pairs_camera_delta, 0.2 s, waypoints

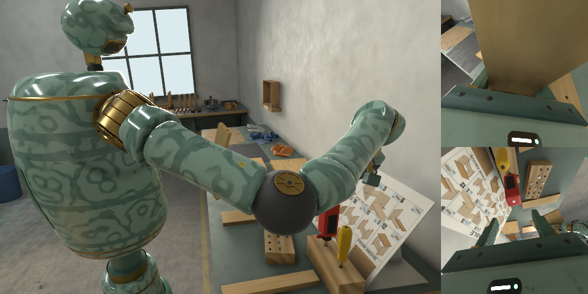R 313 91 649, 0 66 75, -99 9 -8, 70. L -10 96 1224, 62 14 77, 54 63 -55, 76. Base. Camera 1443, -7 -94 -32

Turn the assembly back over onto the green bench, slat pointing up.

R: position x=+0 y=+0 z=-1 rotation rx=-0.1 ry=+0.0 rz=-0.1 | L: position x=-2 y=+15 z=+6 rotation rx=-7.7 ry=+1.8 rz=-5.3 grip=-10 | base forward=+0 left=+0 turn_left=+0.0
